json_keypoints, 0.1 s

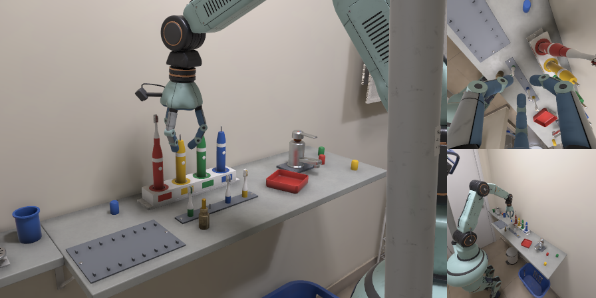R 495 154 186, 7 2 -100, 49 -87 2, 34, tips 0 -25 147, 21 12 146, -22 13 147. Base. Camera -253 635 466, 73 -60 -31, -63 -78 1
{"arm": {"points": [487.5, 151.9, 306.0, 482.1, 177.1, 185.8, 508.5, 130.3, 186.8], "thumb": [0.0, -24.7, 146.8], "index": [21.5, 12.4, 146.5], "middle": [-21.8, 12.5, 146.5]}, "base": [0.0, 0.0, 0.000]}

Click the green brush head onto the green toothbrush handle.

{"arm": {"points": [469.1, 150.2, 262.3, 462.7, 174.8, 141.9, 489.5, 127.9, 143.0], "thumb": [0.0, -24.8, 146.8], "index": [21.5, 12.6, 146.4], "middle": [-21.4, 12.9, 146.4]}, "base": [-0.1, 0.1, 0.000]}
